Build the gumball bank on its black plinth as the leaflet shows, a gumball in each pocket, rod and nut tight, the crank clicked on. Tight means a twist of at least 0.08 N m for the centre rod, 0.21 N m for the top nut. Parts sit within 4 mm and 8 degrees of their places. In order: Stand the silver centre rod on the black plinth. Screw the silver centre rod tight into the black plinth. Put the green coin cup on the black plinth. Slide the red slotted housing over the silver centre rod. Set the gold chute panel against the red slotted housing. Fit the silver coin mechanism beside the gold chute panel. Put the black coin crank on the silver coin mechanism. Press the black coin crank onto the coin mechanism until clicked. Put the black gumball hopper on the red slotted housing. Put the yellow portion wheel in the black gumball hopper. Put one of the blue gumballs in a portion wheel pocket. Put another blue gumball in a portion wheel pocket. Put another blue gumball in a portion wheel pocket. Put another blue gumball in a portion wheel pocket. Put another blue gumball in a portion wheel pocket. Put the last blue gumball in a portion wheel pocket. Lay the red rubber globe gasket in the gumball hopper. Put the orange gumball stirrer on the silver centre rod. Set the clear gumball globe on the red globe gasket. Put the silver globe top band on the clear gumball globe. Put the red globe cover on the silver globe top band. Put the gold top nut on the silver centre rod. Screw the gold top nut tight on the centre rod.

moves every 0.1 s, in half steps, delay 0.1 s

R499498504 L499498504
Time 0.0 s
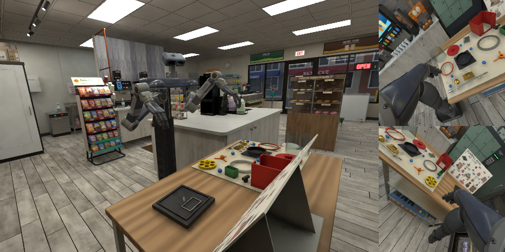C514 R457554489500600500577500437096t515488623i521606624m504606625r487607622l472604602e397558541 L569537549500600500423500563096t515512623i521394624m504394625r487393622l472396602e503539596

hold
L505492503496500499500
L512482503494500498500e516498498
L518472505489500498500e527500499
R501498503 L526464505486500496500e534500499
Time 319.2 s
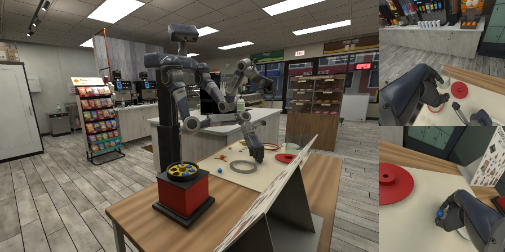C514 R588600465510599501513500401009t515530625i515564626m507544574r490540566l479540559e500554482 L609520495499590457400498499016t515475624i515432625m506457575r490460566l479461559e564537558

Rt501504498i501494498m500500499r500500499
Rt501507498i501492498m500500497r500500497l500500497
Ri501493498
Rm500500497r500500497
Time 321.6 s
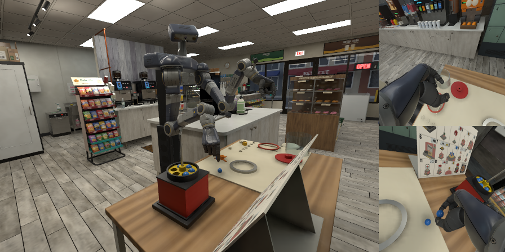C514 R524581434516599502494503400008t515531624i515563625m507545564r490542557l479542552e473564515 L609520495499590457400498499016t515475624i515432625m506457575r490460566l479461559e564537558

R414458463499502502500
R415454463
R417450464
R417448464e480498444
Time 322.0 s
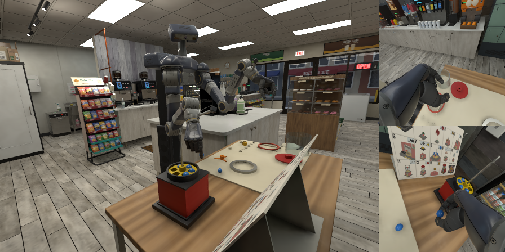C514 R505571425515599501493502400008t515531624i515563625m507545564r490542557l479542552e473564509 L609520495499590457400498499016t515475624i515432625m506457575r490460566l479461559e564537558

R417448464
R421450459
R430454447500502500500
R449466429500504500500
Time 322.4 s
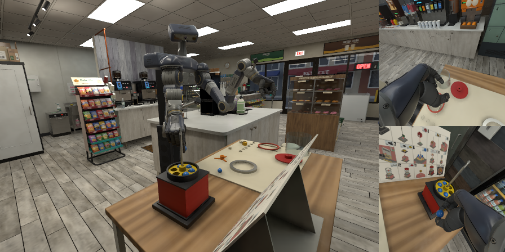C514 R488560415515599501493502400008t515531624i515563625m507545564r490542557l479542552e466562493 L609520494499590457400498499016t515475624i515432625m506457575r490460566l479461559e564537558

R469480415497506501500
R488492411
R500502417497504501500
R505512440497504503500
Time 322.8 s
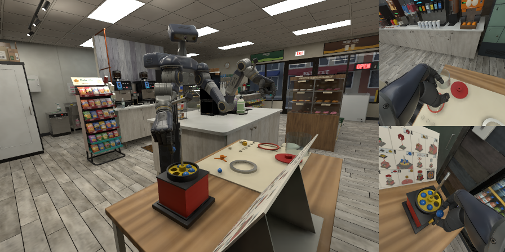C514 R482557396515599500490502401008t515531624i515563625m507545564r490542557l479542552e462556478 L609520494499590457400498499016t515475624i515432625m506457575r490460566l479461559e564537558

R505520463e496494488
R504528482
R500534494
R500536500
